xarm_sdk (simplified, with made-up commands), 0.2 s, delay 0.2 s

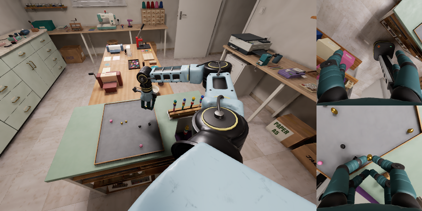R 425 -424 109, -3 -1 -100, 23 -97 0, 8, tips 19 -11 131, 19 13 131, -19 7 131, -19 -6 131. L 402 319 359, 0 0 -100, 0 -100 0, 112, tips 19 66 131, 19 -66 131, -19 -66 131, -19 66 131. Base. Head -54 46. Camera 100 -66 619, 40 -57 -72, -81 -58 0
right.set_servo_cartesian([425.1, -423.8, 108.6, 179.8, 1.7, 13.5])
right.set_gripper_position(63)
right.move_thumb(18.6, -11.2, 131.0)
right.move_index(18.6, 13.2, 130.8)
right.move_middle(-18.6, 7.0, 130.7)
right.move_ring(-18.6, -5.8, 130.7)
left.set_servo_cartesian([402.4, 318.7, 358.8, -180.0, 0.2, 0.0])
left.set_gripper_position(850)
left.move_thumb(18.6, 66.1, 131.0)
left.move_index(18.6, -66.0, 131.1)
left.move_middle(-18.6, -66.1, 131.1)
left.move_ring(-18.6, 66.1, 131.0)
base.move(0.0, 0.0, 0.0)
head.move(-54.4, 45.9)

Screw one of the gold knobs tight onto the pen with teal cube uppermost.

right.set_servo_cartesian([339.1, -496.5, 169.3, 180.1, 2.4, 12.6])
right.set_gripper_position(0)
right.move_thumb(18.6, -6.3, 129.0)
right.move_index(18.6, 4.1, 127.8)
right.move_middle(-18.6, 0.0, 127.7)
right.move_ring(-18.6, 1.2, 127.7)
left.set_servo_cartesian([402.1, 318.3, 359.0, -180.0, 0.1, 0.0])
